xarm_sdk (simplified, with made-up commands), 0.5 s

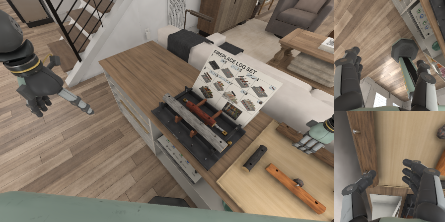R 475 -612 106, 6 -4 -100, -77 63 -8, 61, tips 0 -40 145, 23 38 146, 0 39 147, -23 39 147. L 376 342 383, 0 0 -100, 0 -100 0, 126, tips 0 76 145, 23 -74 147, 0 -74 147, -23 -74 147. Base. Camera 128 5 733, 60 5 -80, 8 -100 0
right.set_servo_cartesian([475.3, -612.2, 106.4, -175.7, 0.6, -129.3])
right.set_gripper_position(414)
right.move_thumb(0.0, -40.5, 144.9)
right.move_index(23.0, 38.5, 146.4)
right.move_middle(0.0, 38.7, 146.7)
right.move_ring(-23.0, 38.7, 146.8)
left.set_servo_cartesian([375.6, 341.7, 382.7, -180.0, 0.1, 0.0])
left.set_gripper_position(850)
left.move_thumb(0.0, 75.7, 144.9)
left.move_index(23.0, -74.0, 146.6)
left.move_middle(0.0, -74.0, 146.6)
left.move_ring(-23.0, -74.0, 146.6)
base.move(0.0, 0.0, 0.0)

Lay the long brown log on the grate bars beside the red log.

right.set_servo_cartesian([450.6, -725.1, 103.2, -173.5, 0.2, -133.9])
right.set_gripper_position(419)
right.move_thumb(0.0, -40.3, 145.1)
right.move_index(23.0, 38.7, 146.4)
right.move_middle(0.0, 39.0, 146.7)
right.move_ring(-23.0, 38.9, 146.8)
left.set_servo_cartesian([375.7, 341.8, 382.7, -180.0, 0.1, 0.0])
